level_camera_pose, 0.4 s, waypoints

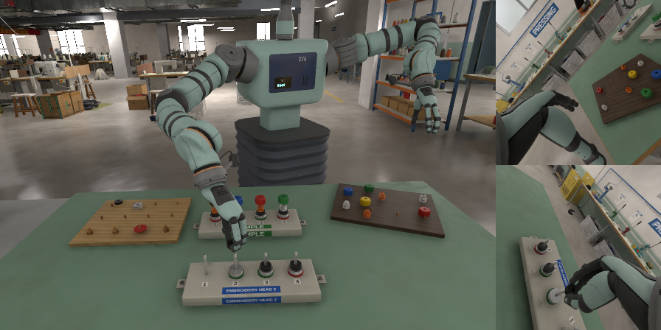R -42 356 488, -1 100 1, 51 1 -86, 15, tips 13 24 104, 21 52 105, 5 52 105. L 522 251 897, 0 100 0, -1 0 100, 81, tips 13 10 103, 18 -89 104, 3 -90 105. Base. Camera 457, -1 37 93, 100 3 0
R489589372499600501551501414015t500500500i500500500m500500500 L630563474500600500499500600081t500500500i500500500m500500500 B500500500

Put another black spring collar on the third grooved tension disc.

R491590371499600500551500414001t501513496i498493498m500494497
